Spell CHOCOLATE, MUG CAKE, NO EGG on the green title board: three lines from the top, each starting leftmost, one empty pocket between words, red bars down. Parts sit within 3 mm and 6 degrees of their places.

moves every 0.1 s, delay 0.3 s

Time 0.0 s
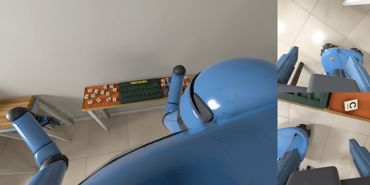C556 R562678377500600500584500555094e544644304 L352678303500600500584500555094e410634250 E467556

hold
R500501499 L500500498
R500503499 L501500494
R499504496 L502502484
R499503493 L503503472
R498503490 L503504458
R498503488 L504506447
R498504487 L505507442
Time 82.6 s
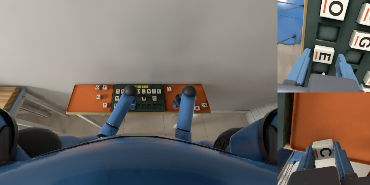C562 R570690327500600500590500543037e552648251 L486691329500600500501500600050e450647260 E500562

R445499514500475500500 L453500531500535500500
R439500515500473500500 L449500535500539500500
R437500515500472501500 L448500536500540501500
R437500515500472501500 L447500536500541501500
R437500515500472501500 L447500536500541501500
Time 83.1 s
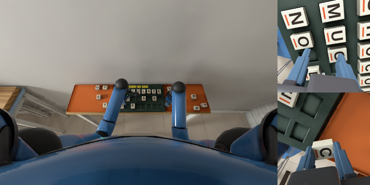C561 R551687332501600500574499567037e552648255 L470690340501600500542500591050e448647264 E500562

R438500515500472501500 L448500536501541501500
R440500515500473501500 L449500534501539500500
R448500513500477501500 L456501529500533500500
R460501510500482501500 L466502523501526501500
R476501506500488501500 L480501514501517501500
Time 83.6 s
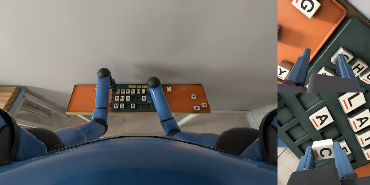C562 R516687340501600500529500596037e545646268 L441690360500600500594500535050e443642280 E500562

R489500502500494501500 L491500506500508501500
R496500501 L498500502
L500500500
hold
hold
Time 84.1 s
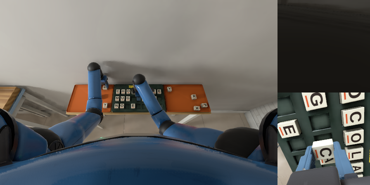C562 R498688344500600500499500600037e537643276 L425691370500600500600500493050e438637291 E500562

R500508500 L500505500500501500500
R501516500 L500511500
R501516500 L500513500
R501513500 L500511500
R500509500 L500507499
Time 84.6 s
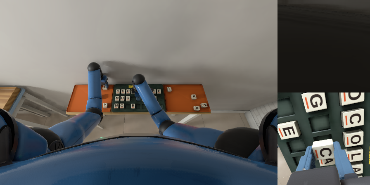C562 R497690345500600500499500600037e537643276 L425693370500600500600500492050e438637291 E500562

R500504500500500500513 L500504499501500500460
L500501500501500500460
L500500500500500500460
hold
hold
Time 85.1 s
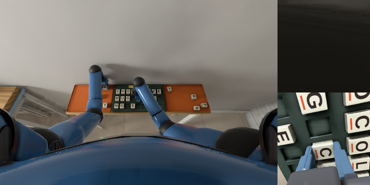C562 R498696345500600500499500600037e537643276 L425697370500600500600500492050e438638291 E500562

L500500500500500500462
R500499499 L500498500
R500494499 L500490500
R500489500 L501482500
R502488500 L502479499500499500500
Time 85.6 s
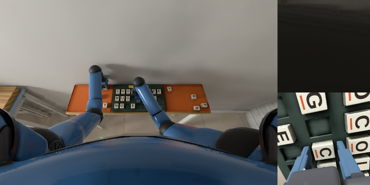C562 R498696345500600500499500600050e537643276 L425697370500600500600500492037e438638291 E500562

R506489499500502500500 L504481497500497500500
R516492497500507500500 L512487493500493500500
R529496495500512500500 L522493489499488500500
R544499492500518500500 L533497485500483500500
R555500490500523500500 L541499480500478500500
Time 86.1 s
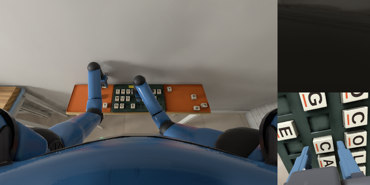C562 R500690345500600500502500600050e539643275 L427688369500600501600500496037e439638290 E500562

R560500489500525499500 L545499477500475499500
R561500489500526499500 L546499477500474499500
R561500489500527499500 L545500478500474500500
R562500489500527499500 L545501478499474500500
R562500490500526500500 L546501477499474499500
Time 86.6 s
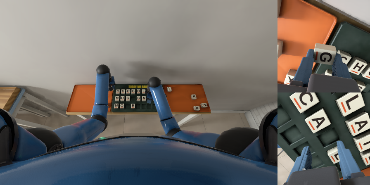C562 R527690340500600500541500591050e549647263 L447687359500600501594500534037e446643279 E500562

R562500490500526500500 L546500477500474499500
R563500489499526499500 L546500477500474499500
R563500489499527499500 L546500478500474499500
R563500490500527499500 L546500478500474500500
R563500490500526499500 L546500478500474500500
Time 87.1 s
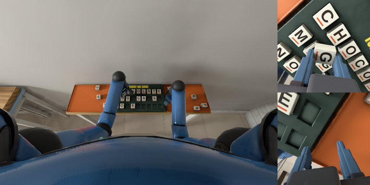C562 R558690335499600501577501563050e553648257 L470687348499600500569500572037e451645272 E500562

R562500490499526499500 L546500478500475499500
R559501490499525499500 L544500479500476499500
R551502492500521498500 L537500482500479499500
R540502494500516498500 L529501486500483499500
R525501496500510499500 L518501491499489499500
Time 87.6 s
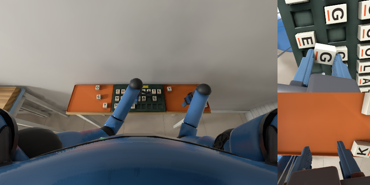C562 R596690328499600500599501512050e559647261 L499687334499600500522500598037e457645268 E500562

R512501498500505499500 L508501496499495500500
R504501500
hold
R500500500500500500500
hold
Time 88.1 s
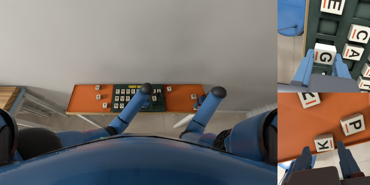C562 R611691326500600500600500490050e563646264 L510688329499600499500501600037e460644269 E500562

R500500500 L500501500
R500505500 L500508500
R499510500 L500515499
R499512500 L500516499
R500512500 L500513500501500499500
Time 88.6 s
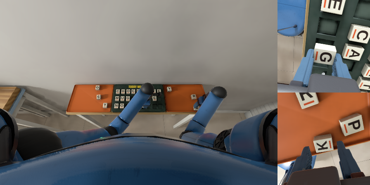C562 R612691326500600500599500490050e563646264 L510688329499600500500500600037e460644269 E500562

R500508500 L500508500
R500504500500501500460 L500504500500500500520
R500501500500501500460
R500500500500500500460
hold
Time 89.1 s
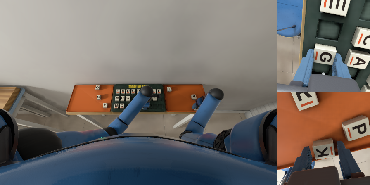C562 R612697326500600500600500490050e563646263 L510695329500600500500500600037e459645268 E500562

R500499500500500500460
R500499500500500500490
R500498500500500500490 L500499499
R500490500500500500490 L500494499
R500482500 L500490500
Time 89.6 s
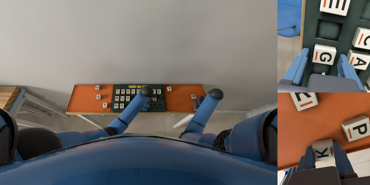C562 R612697326500600500599500489037e563646263 L510696329500600500500500600057e460645268 E500562

R498480500 L498488501
R495481501500502500500 L494489502
R485486503500507500500 L483492507
R473493506500512500500 L471496512
R459498508500518500500 L457499518500499500500
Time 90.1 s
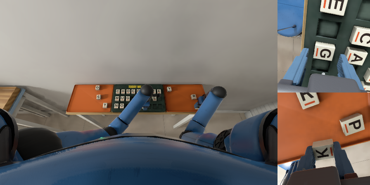C562 R611690326500600500599500489037e563646264 L509691329500600500500500600057e460645268 E500562

R449499510500523501500 L445499522
R445499511500525501500 L439500524
R443500512500525501500 L438500525500499501500
R442500512500526501500 L438500526
R443500512500526501500 L438500526
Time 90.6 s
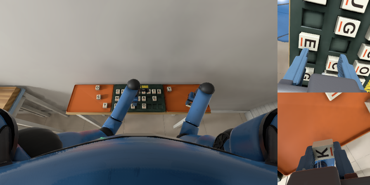C562 R588687331501600500588499453037e556647260 L484690340501600500499500600057e452646268 E500562

R443501512500526501500 L438500526500499500500
R442500512500526501500 L437499527
R442500513501526501500 L437499527501499501500
R442500513501526501500 L437500527
R443500512500526501500 L438500526500499501500
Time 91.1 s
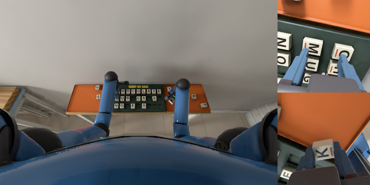C562 R555687337501600500555499417037e552647260 L449690354501600499497501600057e445644275 E500562

R445500512500525501500 L441500525
R453501510500521501500 L450501522
R463501508500517501500 L460501517
R477501505500511501500 L475501510
R490501502500505500500 L489501505501499501500
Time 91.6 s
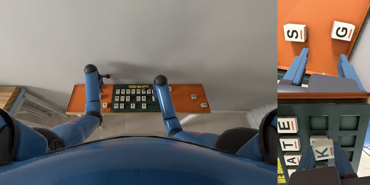C562 R528687343501600500515500401037e548646267 L419690366501600499495501600057e437639287 E500562

R497500501 L497500501
hold
hold
L500500501
R500501500 L500501501
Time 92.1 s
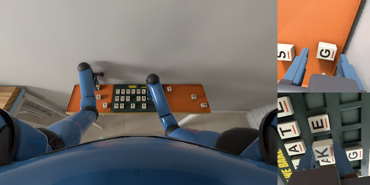C562 R519688345500600500501500400037e545645271 L409691370500600500495500600057e432636293 E500562

R500508500 L499505501
R501514500 L499510501500501500500
R501515499 L499512500
R500514500501500501500 L499512500
R500509500 L500508500
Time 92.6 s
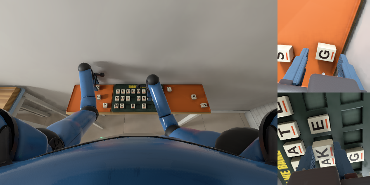C562 R519691345500600499501499400037e545645271 L409694370500600500495500600057e432635294 E500562

R500504500500500500513 L500503500500500500460
L500501499500500500460
L500500500500500500460
L500500500500500500460
L500500500500500500462
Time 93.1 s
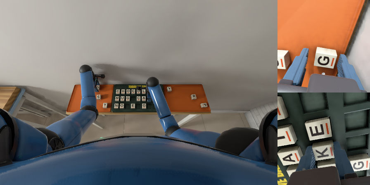C562 R519696345500600500501500400047e545645270 L409697370500600500495500600052e431635294 E500562

hold
R500499499 L500498500
R500494499 L500490500
R500489500 L501482499
R501488500 L502480499500501500500
R503489499500500500540 L504481498500504500500
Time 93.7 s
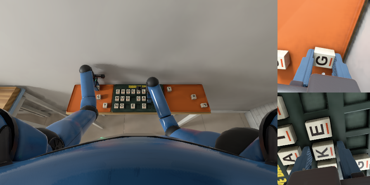C562 R519695345500600500501500400050e545645270 L409696371500600500495500600037e431635294 E500562

R509492497500500500540 L511486495500512500500
R516496495500500500540 L520493490500520500500
R523499493500500500540 L531497485500530500500
R529500491500500500530 L538499482500539500500
R533500490 L542500480499543500500
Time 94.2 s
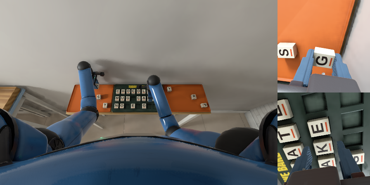C562 R521690344500600500501500400050e546646270 L411688369500600500505500600037e433636292 E500562

R534500490 L543500480499544500500
R533500490 L543500480500544499500
R532499490 L542500480500544499500
R533499490 L542500479499544500500
R533499490 L543500479499544500500
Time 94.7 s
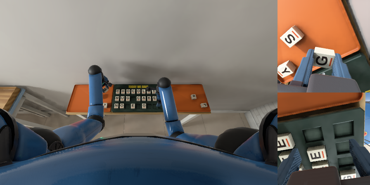C562 R537690340499600500501500400094e550647263 L432687360499600500570500571037e441642281 E500562

R533497490 L543500480500544499500
R533494491 L543500480500544499500
R533494490 L543500480500544500500
R533494490 L542500480499545500500
R533494490 L542500480499545499500
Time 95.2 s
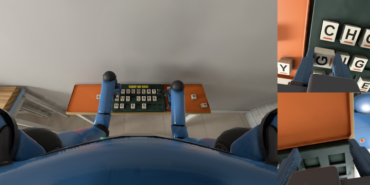C562 R555689334499600500501500400094e552648256 L456687348500600500600500493037e447645271 E500562

R533494491 L543500479500544499500
R533494491 L542500480500543500500
R532494491 L540500481500542500500
R527495492 L535500484500536499500
R520496494 L527501488499527499500
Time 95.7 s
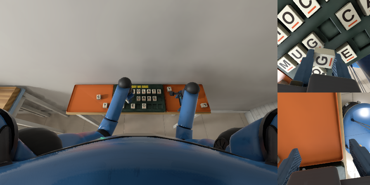C562 R576685329499600500501500400094e554648255 L483687336500600500552501415037e452646264 E500562

R512497496 L516501493499517499500
R506499498 L507501496500508500500
L502501498500503500500
hold
hold
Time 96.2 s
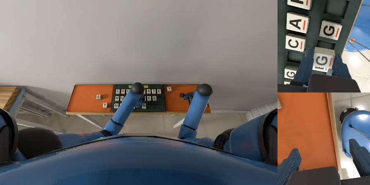C562 R587683325499600500501500400094e555648256 L497688329500600500502500400037e454646264 E500562

hold
L500507500
R500499500 L500515500
L500517500
L500514500
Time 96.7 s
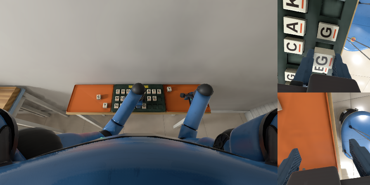C562 R588683325500600500501500400094e555648256 L498688329500600500500500400037e454646264 E500562

L500508500
L500504500501499500513
hold
L500500500500500500500
hold
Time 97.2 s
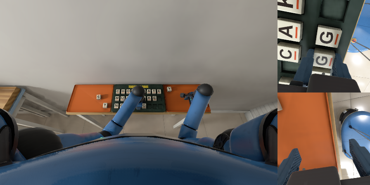C562 R588683325500600500501500400094e555648256 L498695329500600500501500400037e454646263 E500562

hold
hold
L500498499
L500494499
L499490500
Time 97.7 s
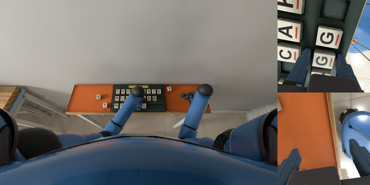C562 R588683325500600500501500400094e555648256 L498696329500600500501500400050e453646263 E500562

L498488500
L494489500500500500540
L483493499500500500540
L470496498500500500540
L455498498500500500540
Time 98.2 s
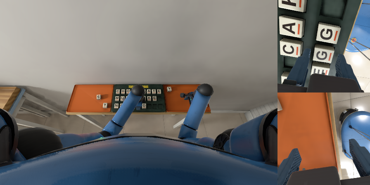C562 R588683325500600500501500400094e555648256 L496691329500600500501500400050e453647263 E500562

L444500498500500500540
L438501497
L435500496
R500500500 L435497496
L435495497
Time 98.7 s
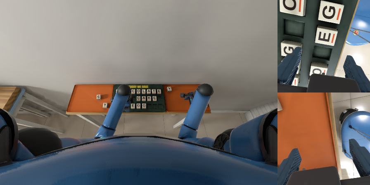C562 R588683325500600500501500400094e555648256 L474690328501600500501500400090e447648256 E500562

L435494497
L434492497
L435491497
L438491498
L447493498
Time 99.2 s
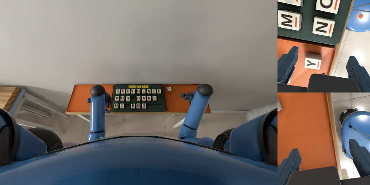C562 R588683325500600500501500400094e555648256 L434687325501600500501500400094e444648249 E500562

L458494498
L473496499
L487498500
L496499500
hold
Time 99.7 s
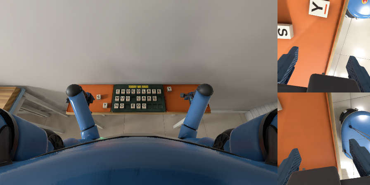C562 R588683325500600500501500400094e555648256 L409683324501600500501500400094e442648255 E500562

hold
hold
hold
hold
hold
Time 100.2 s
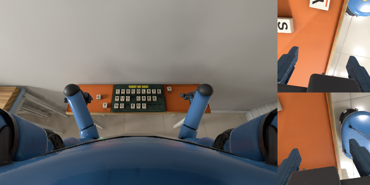C562 R588683325500600500501500400094e555648256 L408683324500600500501500400094e441648255 E500562

hold
hold
hold
hold
hold
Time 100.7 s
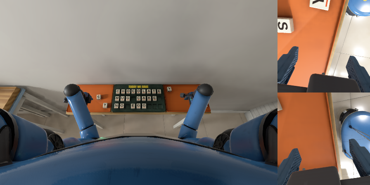C562 R588683325500600500501500400094e555648256 L408683324500600500501500400094e441648255 E500562

done
